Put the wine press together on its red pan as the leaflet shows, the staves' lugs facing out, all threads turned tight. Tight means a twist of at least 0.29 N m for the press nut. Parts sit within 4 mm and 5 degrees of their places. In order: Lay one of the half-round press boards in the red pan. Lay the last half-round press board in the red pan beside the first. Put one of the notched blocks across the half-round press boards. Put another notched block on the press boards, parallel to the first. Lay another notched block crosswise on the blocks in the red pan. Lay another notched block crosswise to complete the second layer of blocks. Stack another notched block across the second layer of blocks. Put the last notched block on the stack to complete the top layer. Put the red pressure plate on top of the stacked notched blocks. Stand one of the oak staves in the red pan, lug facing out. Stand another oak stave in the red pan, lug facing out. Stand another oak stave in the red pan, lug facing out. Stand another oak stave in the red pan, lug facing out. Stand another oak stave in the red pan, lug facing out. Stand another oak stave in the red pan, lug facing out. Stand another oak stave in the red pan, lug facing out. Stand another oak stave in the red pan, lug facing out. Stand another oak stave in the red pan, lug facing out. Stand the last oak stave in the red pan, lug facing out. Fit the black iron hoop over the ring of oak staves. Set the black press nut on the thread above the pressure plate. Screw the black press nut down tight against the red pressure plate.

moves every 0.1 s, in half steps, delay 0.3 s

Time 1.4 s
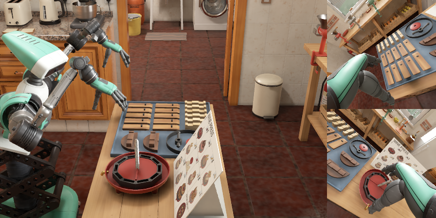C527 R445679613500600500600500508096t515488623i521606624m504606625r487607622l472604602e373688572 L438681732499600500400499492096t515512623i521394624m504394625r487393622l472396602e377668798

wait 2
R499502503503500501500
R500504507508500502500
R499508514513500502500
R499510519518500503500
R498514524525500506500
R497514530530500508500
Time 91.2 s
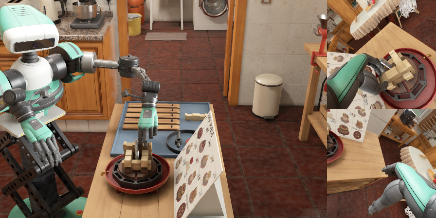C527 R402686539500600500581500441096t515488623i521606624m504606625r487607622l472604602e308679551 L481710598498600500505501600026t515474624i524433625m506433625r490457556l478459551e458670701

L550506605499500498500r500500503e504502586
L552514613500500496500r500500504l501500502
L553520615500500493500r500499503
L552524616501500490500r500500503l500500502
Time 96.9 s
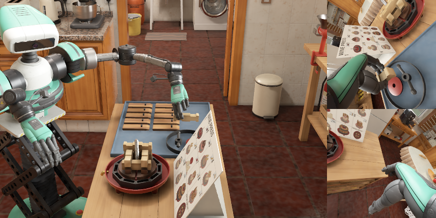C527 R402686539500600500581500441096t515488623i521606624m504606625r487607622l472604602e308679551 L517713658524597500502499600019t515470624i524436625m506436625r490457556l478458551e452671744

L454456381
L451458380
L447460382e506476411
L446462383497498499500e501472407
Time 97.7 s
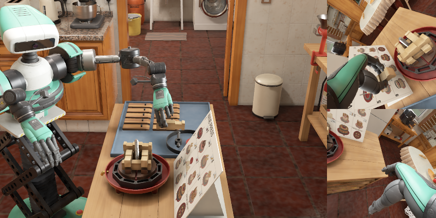C527 R402686539500600500581500441096t515488623i521606624m504606625r487607622l472604602e308679551 L499696608524597500501499600019t515470624i524436625m506436625r490457556l478458551e459663710

L417516414e479498436
L418536439e486508457
L422554474e499516494
L434562502
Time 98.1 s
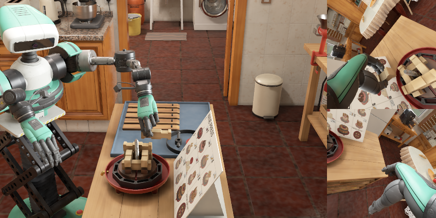C527 R402686538500600500581500441096t515488623i521606624m504606625r487607622l472604602e308679552 L485693585524597500502499600019t515470624i524436625m506436625r490457556l478458551e456659690

L454552516
L471540517
L483526515
L486520513
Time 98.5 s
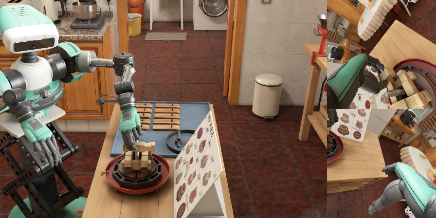C527 R402686539500600500581500441096t515488623i521606624m504606625r487607622l472604602e308679551 L470704580525597500502500600019t515470624i524436625m506436625r490457556l478458551e455662687

L492512507
hold
hold
hold
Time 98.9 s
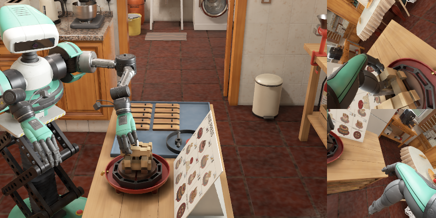C527 R402686539500600500581500441096t515488623i521606624m504606625r487607622l472604602e308679552 L466710582525597500502500600019t515470624i524436625m506436625r490457556l478458551e456665690

hold
L503498501501500497500
L503500501
L502502499500500496500
L502504499
L502506499
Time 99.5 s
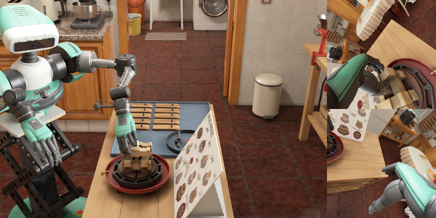C527 R402686539500600500581500441096t515488623i521606624m504606625r487607622l472604602e308679552 L466710582525597500502500600019t515470624i524436625m506436625r490457556l478458551e456665691

L500510500
L498510501
L498510501
L501510502
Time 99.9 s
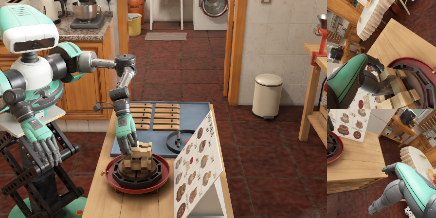C527 R402686539500600500581500441096t515488623i521606624m504606625r487607622l472604602e308679552 L467711582527596500502500600019t515470624i524436625m506436625r490457556l478458551e456665690

L501512502
L500510500
L500506500
hold
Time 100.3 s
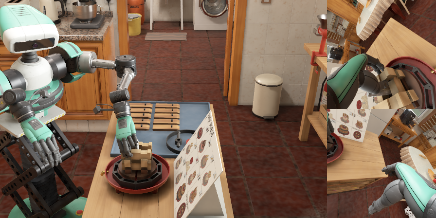C527 R402686539500600500581500441096t515488623i521606624m504606625r487607622l472604602e308679552 L467714582527596500502500600019t515470624i524436625m506436625r490457556l478458551e456666690

hold
Lt501484495i499507498m499508497
L500502500t500495499i500502499m500502499
Lt500501500i500499500m500499500
L500498500t500501500i500498500m500499500
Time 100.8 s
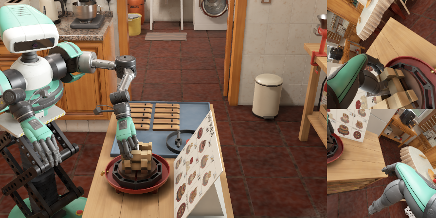C527 R402686539500600500581500441096t515488623i521606624m504606625r487607622l472604602e308679552 L467715582527596500502500600019t515470624i524437625m506437625r490457556l478458551e456667691

L500484500t500501500i500497501m500498500
L500464500t500501500m500497500e499478498
L504436507t500506500i500494500m500494500r500501502l500501501e500466504
L511418515t500511500i500489500m500489500r500502504l500501503
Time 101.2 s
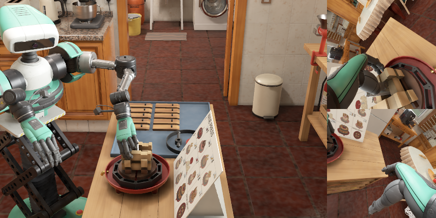C527 R402686539500600500581500441096t515488623i521606624m504606625r487607622l472604602e308679552 L467715582527596500502500600022t515473625i524436625m506435625r490457556l478458551e456667690

L528420532501496502500t500515500i500484500m500485500r500503505l500501503
L548438551500492504500t500517500i500483500m500484500r500501506l501501505
L570466572500488507500t500517500i500483500m500483500
L583492586501486509500t500517500i500483500m500483500r500500504l500500503e514502568
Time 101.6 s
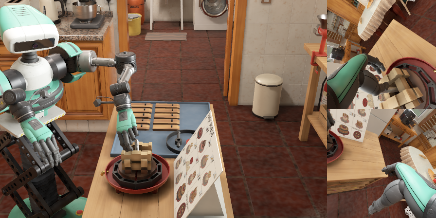C527 R402686538500600500581500441096t515488623i521606624m504606625r487607622l472604602e308679551 L468703584527596500502500600035t515478625i524428625m506428626r490458558l478459552e456661692

L589514592501482509500t500513500l500500502e512510572
L588528590499482510500r500500502l500500502e507514572
L586540588499482510500
L585544587499480510500m500499500
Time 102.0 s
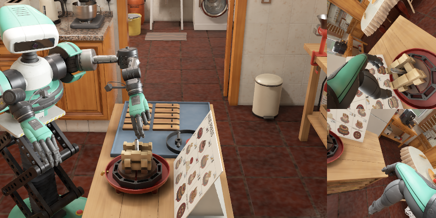C527 R402686539500600500581500441096t515488623i521606624m504606625r487607622l472604602e308679551 L480695597523597502494500600079t515500625i524405626m506406626r490459564l479460557e458660703

L583552586499480510500l500501501
L583556586499480510500
L582558584497480511500
L580560581497482511500e496520533
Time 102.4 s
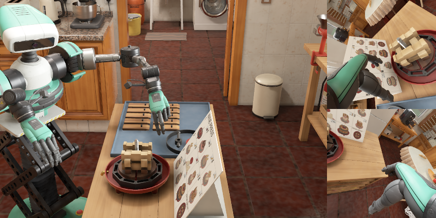C527 R402686539500600500581500441096t515488623i521606624m504606625r487607622l472604602e308679552 L497703616516599503481500598092t515507625i524400626m506401626r490459566l478460559e459664717

L577566580496482509500e496518528
L577568580496482509500
L574572579497482506500
L571576574497484506500
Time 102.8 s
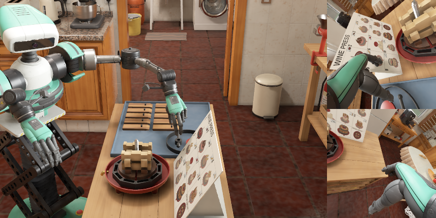C527 R402686539500600500581500441096t515488623i521606624m504606625r487607622l472604602e308679552 L513715634507600503467500595092t515507625i524400626m506400626r490459566l478461560e458669726

L561576564498488504500
L549574552499494503500
L532560535500496500500
L518544519500498500500
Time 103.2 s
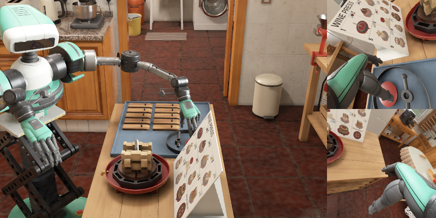C527 R402685539500600500581500441096t515488623i521606624m504606625r487607622l472604602e308679552 L528730651501600501456500590092t515507625i524400626m506400626r490459566l478461560e457675728

L506522506
hold
hold
hold
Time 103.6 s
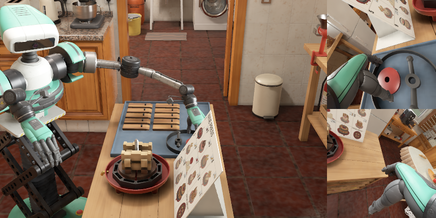C527 R402686539500600500581500441096t515488623i521606624m504606625r487607622l472604602e308679552 L535743659500600500453500588092t515507625i524400626m506400626r490459566l478461560e457681725

hold
L501500502
L502504503
L502508503
L500510500
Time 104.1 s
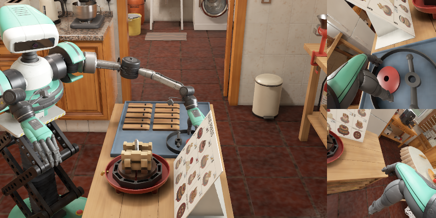C527 R402686539500600500581500441096t515488623i521606624m504606625r487607622l472604602e308679552 L536743659500600500453500588092t515507625i524400626m506400626r490459566l478461560e457681725

L500510500
L500512500
L500512500
L498510501
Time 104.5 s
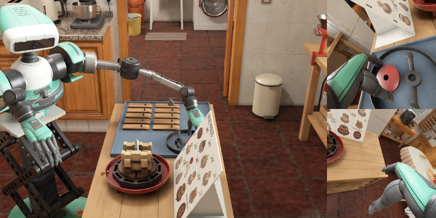C527 R402686539500600500581500441096t515488623i521606624m504606625r487607622l472604602e308679552 L536745659500600500453500588092t515507625i524400626m506400626r490459566l478461560e457682724

L498510501
L500512500
L500512500
L500510500
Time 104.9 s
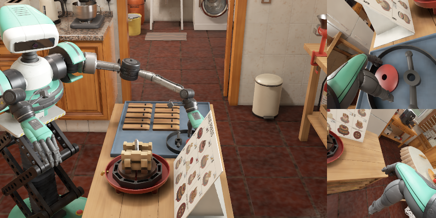C527 R402686539500600500581500441096t515488623i521606624m504606625r487607622l472604602e308679552 L536747659500600500453500588092t515507625i524400626m506400626r490459566l478461560e457683724

L500500500t500499500m500501500
Lt500494501i499503500m500503500r500500499l501499498
Lt500491502i499505501m500505500r500500497
Lt500492501l501499497
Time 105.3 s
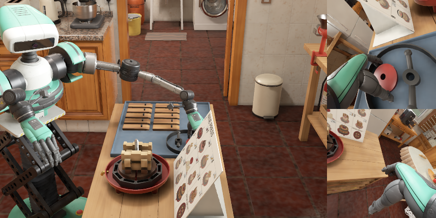C527 R402685539500600500581500441096t515488623i521606624m504606625r487607622l472604602e308679552 L536749659500600500453501588092t515507625i524400626m507400625r490459566l478461560e457684723

Lt500493501i500503500m500504500r500500497
Li500502500r500500497l500500498
L500500500i500502500m500502500r500500497l500500498
Lt501485501i500506501m500506500r500500497l500500498
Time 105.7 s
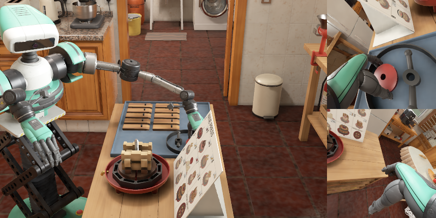C527 R402686539500600500581500441096t515488623i521606624m504606625r487607622l472604602e308679552 L536749659500600500453500588083t515502626i523404626m506404625r490459564l479460558e457684723

Lt501472500i499512501m500512500r500500497l500499498
Lt502467498i499515501m500515499l500499498
L500500500t502467497i499516500m500515498r500499498l500499498
L500488500m500516498l500499498
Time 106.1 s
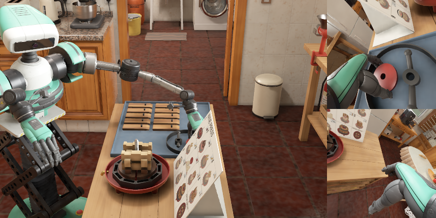C527 R402686539500600500581500441096t515488623i521606624m504606625r487607622l472604602e308679552 L536749659500600500453500588079t515500626i523406626m506406625r490460560l479460555e457684723

L499472498i499516500r499499498
L490442487r499499499
L474414476
L456400456498504501500r500498499l500500499
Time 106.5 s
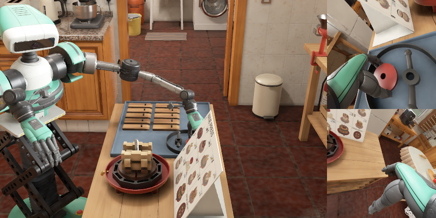C527 R402686539500600500581500441096t515488623i521606624m504606625r487607622l472604602e308679552 L536749659500600501453499588075t515497626i524407626m506407625r491459558l478459552e457684723

L443400443498510501500
L433408428500520500500e503466498
L427416422500528500500e506472483
L423424420500532500500e507476473
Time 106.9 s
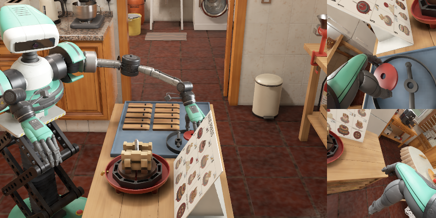C527 R402685539500600500581500441096t515488623i521606624m504606625r487607622l472604602e308679552 L531734655500600500454500589075t515497626i524407626m506407625r490458556l478458551e457678728

L420428419498534501500e508478463
L418434416498534501500e508480454
L417436414500534500500e505482446
L415440413500532500500e503482442
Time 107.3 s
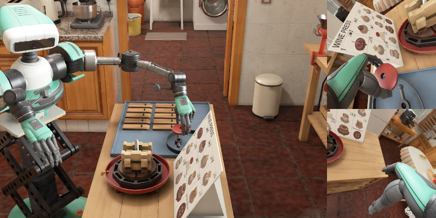C527 R402686539500600500581500441096t515488623i521606624m504606625r487607622l472604602e308679552 L518717639500600500470500595075t515497626i524407626m506407625r490457556l478458551e458672726

L415444413500526500500e501480439
L414450412500516500500e499478438
L414454412500508500500e494478439
L417464414e492478440
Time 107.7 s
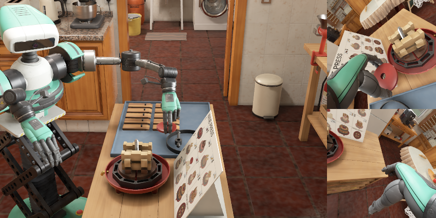C527 R402686539500600500581500441096t515488623i521606624m504606625r487607622l472604602e308679552 L501705621500600500494500600075t515497626i524407626m506407625r490457556l478458551e459668715

L423472420498500501500e490480443
L439488439
L455496455
L471510475
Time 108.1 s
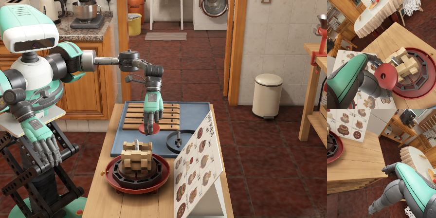C527 R402685539500600500581500441096t515488623i521606624m504606625r487607622l472604602e308679552 L484696602500600500502500600075t515497626i524407626m506407625r490457556l478458551e459664703

L486516487
L494512494
hold
L498496501
